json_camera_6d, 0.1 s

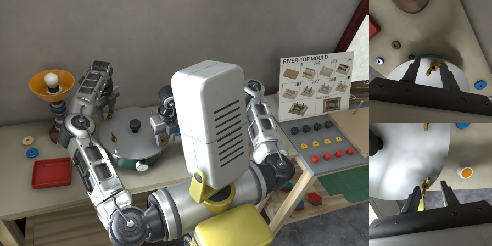R -69 62 1128, -10 69 71, 88 -28 39, 46. L -304 -33 1185, -10 70 71, 54 -56 63, 46. Base. Camera 1769, 11 -70 -71
{"right": {"position": [-0.069, 0.062, 1.128], "rotation": [-0.472, -0.664, 0.580, 0.876, -0.279, 0.394], "gripper": 0.046}, "left": {"position": [-0.304, -0.033, 1.185], "rotation": [-0.837, -0.446, 0.317, 0.537, -0.561, 0.630], "gripper": 0.046}, "base": [0.000, 0.000, 0.000]}

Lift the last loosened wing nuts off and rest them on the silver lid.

{"right": {"position": [-0.058, 0.069, 1.126], "rotation": [-0.470, -0.664, 0.581, 0.877, -0.276, 0.394], "gripper": 0.046}, "left": {"position": [-0.317, -0.032, 1.186], "rotation": [-0.837, -0.448, 0.314, 0.537, -0.562, 0.630], "gripper": 0.046}, "base": [0.000, 0.000, 0.000]}
